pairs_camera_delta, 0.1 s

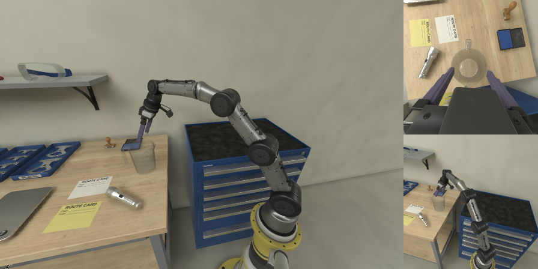R -275 1 686, -42 78 46, 6 -48 87, 80. Camera 534, 0 -88 -48

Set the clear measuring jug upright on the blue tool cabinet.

position x=-45 y=+14 z=+4 rotation rx=+0.0 ry=-3.8 rz=+0.8
